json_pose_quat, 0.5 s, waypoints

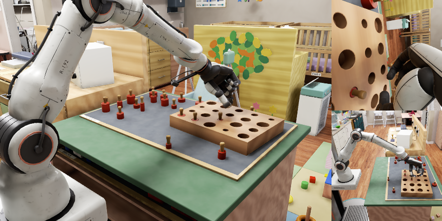R 805 -118 105, 17 -62 -77, 93 36 -8, 17, tips 24 39 154, 24 94 156, 9 62 105, -14 58 92, -31 56 84. Base. Camera -171 -627 494, 70 62 -35, 65 -76 -3
{"arm": {"position": [0.805, -0.118, 0.105], "rotation": [0.259, 0.521, 0.783, -0.221], "gripper": 0.017, "thumb": [0.024, 0.039, 0.154], "index": [0.024, 0.094, 0.156], "middle": [0.009, 0.062, 0.105], "ring": [-0.014, 0.058, 0.092], "little": [-0.031, 0.056, 0.084]}, "base": [0.000, 0.000, 0.000]}

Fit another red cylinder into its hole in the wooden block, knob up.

{"arm": {"position": [0.906, -0.129, 0.105], "rotation": [0.301, 0.268, 0.906, -0.134], "thumb": [0.024, 0.040, 0.154], "index": [0.025, 0.094, 0.157], "middle": [0.009, 0.062, 0.106], "ring": [-0.014, 0.057, 0.094], "little": [-0.030, 0.055, 0.085]}}
